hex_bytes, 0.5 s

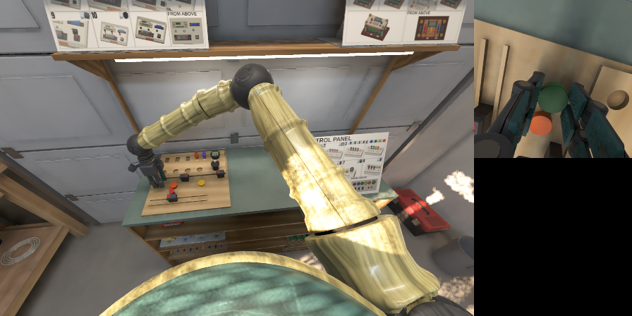R -381 623 479, 0 100 -1, -10 1 99, 33. Base. Head -10 44. Camera 1519, 0 69 72, 100 0 0

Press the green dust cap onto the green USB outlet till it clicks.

2B493B61B7F27FE802CBC800800800800800
